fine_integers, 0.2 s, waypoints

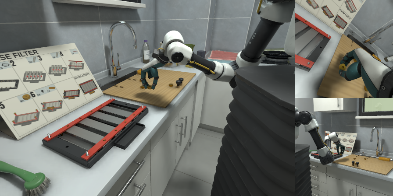R 398 -366 84, -1 0 -100, 83 -56 0, 17, tips 14 31 124, 23 63 125, 6 63 125, -10 43 56, -22 42 51. Base. Camera 396 349 359, 2 -90 -43, -100 -1 -2
39850,-36558,8409,-27740,-14713,78,1714,1441,3103,12406,2335,6317,12514,554,6316,12494,-1017,4288,5597,-2211,4156,5062,0,0,0

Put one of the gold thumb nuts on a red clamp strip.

42031,-36248,8466,-26297,-17202,-56,230,1563,4688,11909,2233,5547,12319,554,5516,12194,-1061,4260,5561,-2179,4154,5044,-5,-1,-1
